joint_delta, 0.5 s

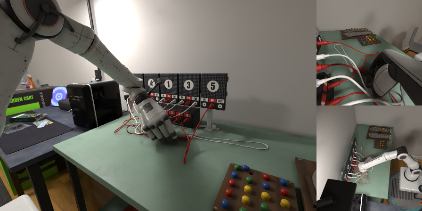R joints -13 29 96 -72 96 144, 629 -85 791, 37 -34 -87, -68 -74 0, 3, tips 24 49 154, 26 85 157, 8 61 105, -14 57 94, -30 55 84. Torso joints 328. Base. Camera 131 -386 1097, 77 58 -28, 59 -81 -6

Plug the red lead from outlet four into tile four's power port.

R504502498500498499499t500501500i500499500m500500500l500500500
